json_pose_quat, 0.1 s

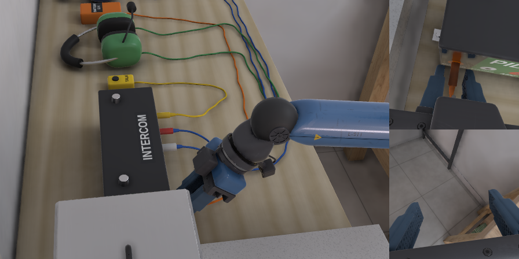R 468 -7 127, 61 43 -67, 76 -54 35, 94. L 159 787 52, 4 62 -79, 100 -7 0, 28. Base. Camera -428 942 772, 71 -20 -67, -23 -97 4
{"right": {"position": [0.468, -0.007, 0.127], "rotation": [0.023, -0.777, -0.479, -0.408], "gripper": 0.094}, "left": {"position": [0.159, 0.787, 0.052], "rotation": [0.223, -0.691, -0.645, -0.240], "gripper": 0.028}, "base": [0.000, 0.000, 0.000]}

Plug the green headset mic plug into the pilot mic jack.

{"left": {"position": [0.160, 0.787, 0.053]}}
